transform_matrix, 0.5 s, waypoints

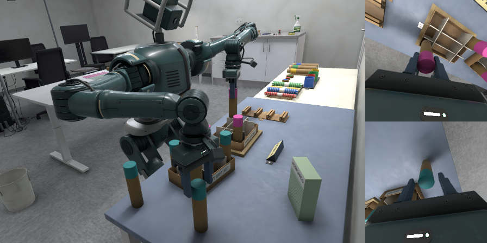R 453 -411 148, -1 0 -100, -26 -97 0, 60. L 296 156 192, 0 1 -100, 25 -97 -1, 37. Base. Camera 708 -789 527, -55 73 -41, 82 57 -8
right matrix: 0.965 -0.262 -0.006 0.453 -0.262 -0.965 0.002 -0.411 -0.006 0.000 -1.000 0.148; gripper: 0.060
left matrix: 0.969 0.246 0.003 0.296 0.246 -0.969 0.011 0.156 0.006 -0.010 -1.000 0.192; gripper: 0.037
base: 0.000 0.000 0.000

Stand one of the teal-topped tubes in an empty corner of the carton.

right matrix: 0.965 -0.262 -0.004 0.452 -0.262 -0.965 0.003 -0.411 -0.005 -0.001 -1.000 0.127; gripper: 0.036
left matrix: 0.969 0.246 0.004 0.296 0.246 -0.969 0.011 0.155 0.007 -0.009 -1.000 0.140; gripper: 0.035
